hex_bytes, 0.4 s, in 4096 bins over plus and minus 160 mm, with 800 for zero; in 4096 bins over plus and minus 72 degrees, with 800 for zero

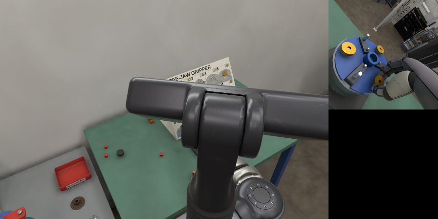R 132 759 738, 0 100 0, 49 -1 -87, 20, tips 14 24 104, 20 56 105, 6 57 105, -8 36 47. Base. Camera 1721, -3 64 77, 100 5 0

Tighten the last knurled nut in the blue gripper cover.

7FA8038048047FF5B2AB57FB7A580F8038328077F9837809800800800800800800
